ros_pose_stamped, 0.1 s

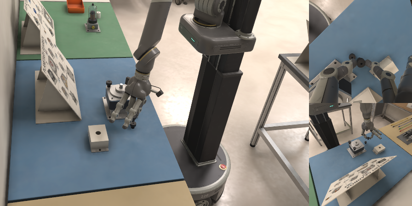R 494 275 93, 14 11 -98, 75 63 17, 21, tips 0 -22 175, 30 127 155, 0 23 182, -30 126 155. Base. Camera 960 1364 1044, -37 -72 -59, -92 37 12
pose: {position: {x: 0.4936, y: 0.2750, z: 0.0932}, orientation: {x: 0.421, y: 0.903, z: 0.078, w: 0.040}}
gripper: {position: 0.0212}
thumb: {thumb_x: 0.0000, thumb_y: -0.0219, thumb_z: 0.1753}
index: {index_x: 0.0303, index_y: 0.1266, index_z: 0.1551}
middle: {middle_x: 0.0000, middle_y: 0.0226, middle_z: 0.1815}
ring: {ring_x: -0.0303, ring_y: 0.1264, ring_z: 0.1553}
base: {forward: 0.0000, left: 0.0000, turn_left: 0.000}

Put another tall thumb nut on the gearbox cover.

pose: {position: {x: 0.4788, y: 0.2352, z: 0.1170}, orientation: {x: 0.421, y: 0.903, z: 0.076, w: 0.038}}
gripper: {position: 0.0063}
thumb: {thumb_x: 0.0000, thumb_y: -0.0138, thumb_z: 0.1724}
index: {index_x: 0.0303, index_y: 0.1267, index_z: 0.1550}
middle: {middle_x: 0.0000, middle_y: 0.0115, middle_z: 0.1783}
ring: {ring_x: -0.0303, ring_y: 0.1263, ring_z: 0.1554}
base: {forward: 0.0001, left: 0.0000, turn_left: 0.000}
